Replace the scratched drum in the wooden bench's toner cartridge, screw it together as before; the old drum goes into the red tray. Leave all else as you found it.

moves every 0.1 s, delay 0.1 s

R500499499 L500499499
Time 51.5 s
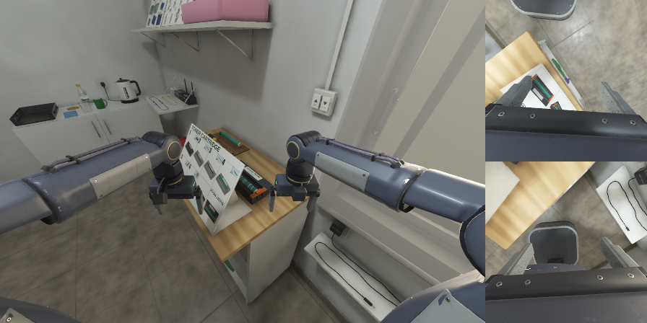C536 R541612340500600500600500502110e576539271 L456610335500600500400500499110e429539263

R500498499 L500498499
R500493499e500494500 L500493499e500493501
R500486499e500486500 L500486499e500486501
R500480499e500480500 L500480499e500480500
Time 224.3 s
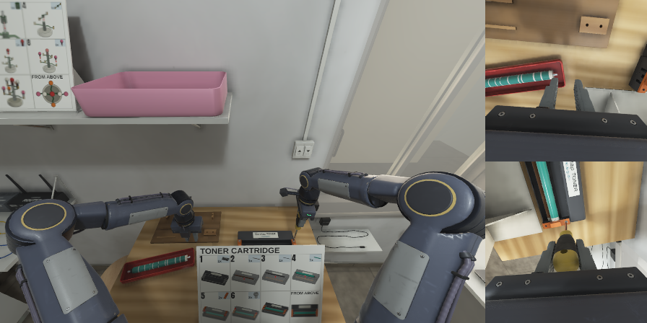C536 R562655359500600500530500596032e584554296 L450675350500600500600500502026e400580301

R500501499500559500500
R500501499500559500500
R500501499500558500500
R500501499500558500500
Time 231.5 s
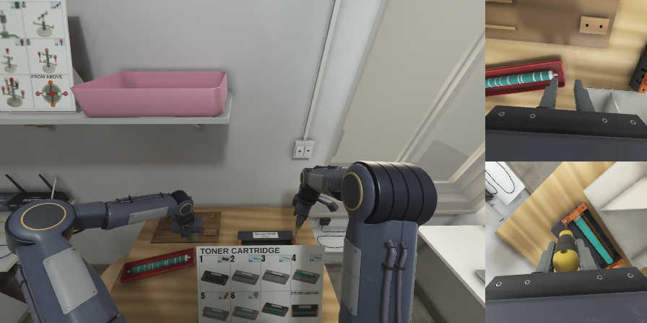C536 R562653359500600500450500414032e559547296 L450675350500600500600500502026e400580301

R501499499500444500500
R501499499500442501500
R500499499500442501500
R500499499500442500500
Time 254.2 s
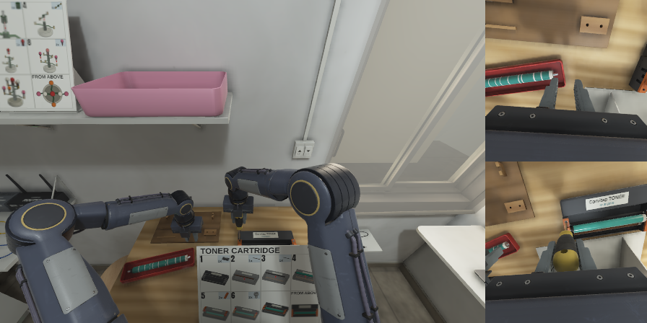C536 R500654358500600500596500472032e537554303 L450675350500600500600500502026e400580301

R500502500501557500500
R500502500501559500500
R501502499501559500500
R501502499501560501500
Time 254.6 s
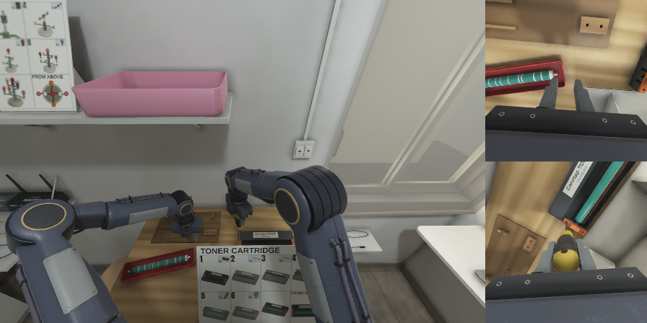C536 R500654358501600499542499409032e530554299 L450675350500600500600500502026e400580301

R501502499501554500500
R501502499501535500500
R501502499501513500500
hold
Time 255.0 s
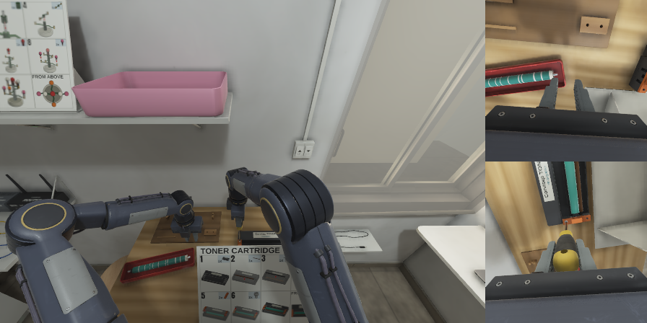C536 R500654358500600500492500400032e525554296 L450675350500600500600500502026e400580301

R501502500
R501501500
R501497500501502500500
R501494499501498500500
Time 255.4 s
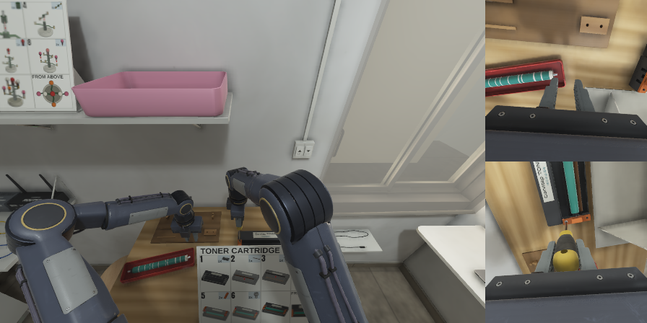C536 R500654358500600499491500400032e525554296 L450675350500600500600500502026e400580301

R501493499501477500500
R501496498500455500500
R501499499500445500500
R500499500500443501500
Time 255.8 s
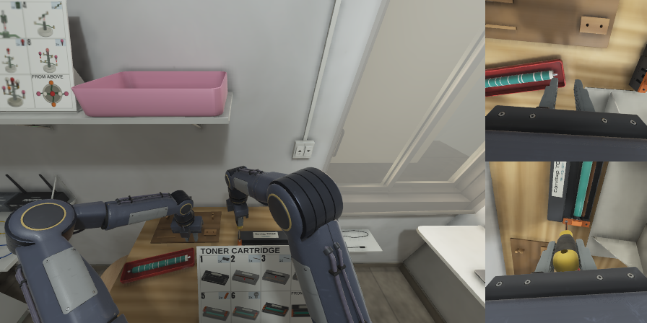C536 R500653358501600501544500410032e530553298 L450675350500600500600500502026e400580301

R500499499499441500500
R501499499500441500500
R501499499500441500500
R501499498500442500500
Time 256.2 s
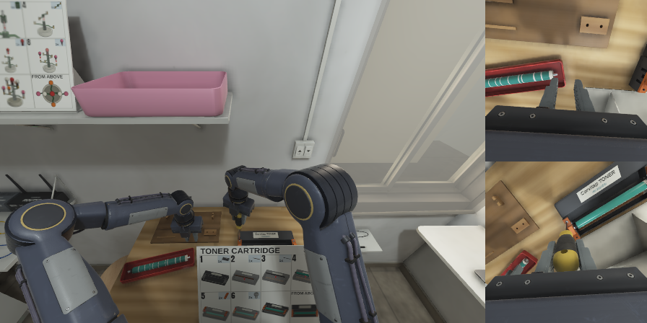C536 R500653358500600500597500477032e538554302 L450675350500600500600500502026e400580301

R501499498500443500500
R501500498500441500500
R501499499500442500500
R501499499500441500500
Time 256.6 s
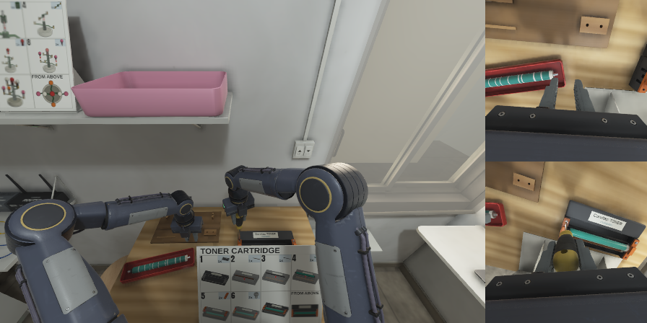C536 R500653358500600500581500559032e545556306 L450675350500600500600500502026e400580301

R501499499500442500500
R501499499500443500500
R501499499500442500500
R501500498500441500500
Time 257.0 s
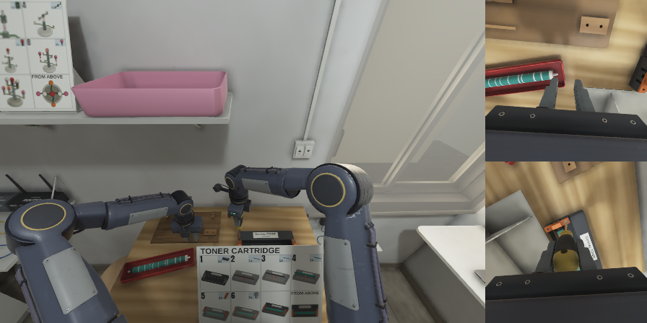C536 R500653358500600500506500600032e551558310 L450675350500600500600500502026e400580301

R501500498500443500500
R501499499500441500500
R502499499500442500500
R501499499500442500500
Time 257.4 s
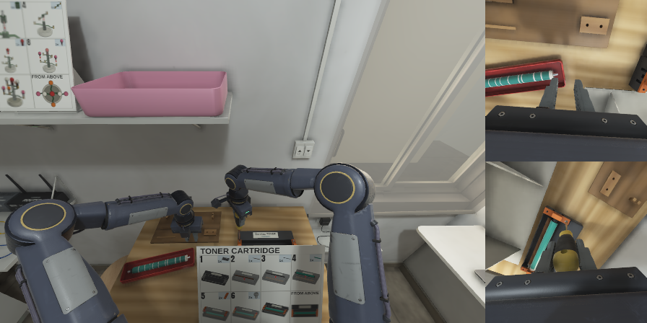C536 R500653357500600500428500570032e556562313 L450675350500600500600500502026e400580301

R501499499500442500500
R501500500500445501500
R501501500500461501500
R501502499500480500500
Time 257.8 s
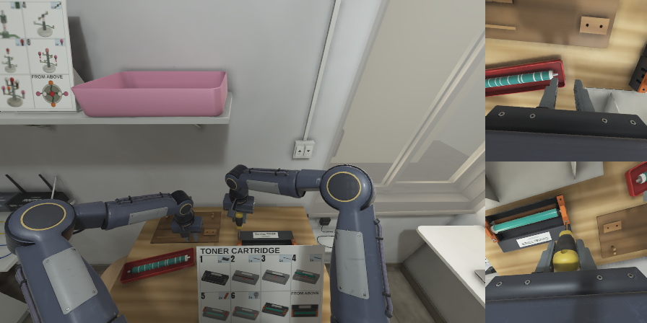C536 R500653358500600500400500503032e560566316 L450675350500600500600500502026e400580301

R500504498500499500500
R501505499500515500500
R501503499500533500500
R501502498500549500500
